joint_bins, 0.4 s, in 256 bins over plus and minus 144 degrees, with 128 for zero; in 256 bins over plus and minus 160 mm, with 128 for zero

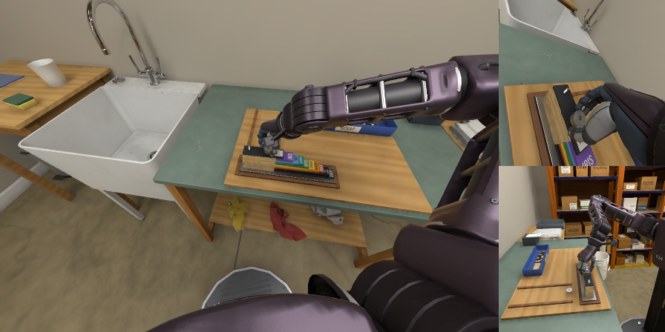R joints 126 52 -124 132 67 -56 71, 446 -129 959, 0 -1 -100, 96 27 0, 29, tips 13 18 104, 21 60 105, 4 60 105, -8 36 47, -19 35 43. Torso joints 589. Base. Camera 125 -17 1304, 61 -11 -79, -18 -98 0

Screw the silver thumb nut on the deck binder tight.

128 129 128 128 129 129 125 91 128 128 128 127 128 128 129 128 128 128 126 132 128 127 132 128 128 128 128
